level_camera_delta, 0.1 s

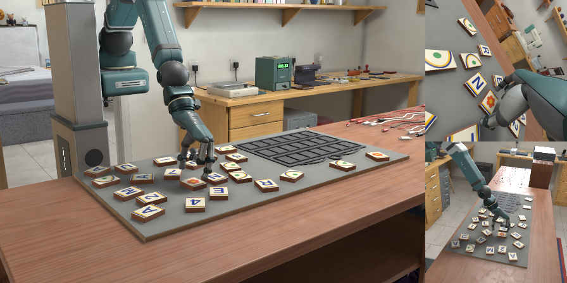R -47 335 957, -18 98 -11, 68 4 -73, 45, tips 15 6 124, 15 88 125, 6 44 74. Base. Camera 384, 0 27 96, 100 1 0

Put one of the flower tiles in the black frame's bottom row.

R499507495498505496499t500500500i500500500m500500500 B500500500
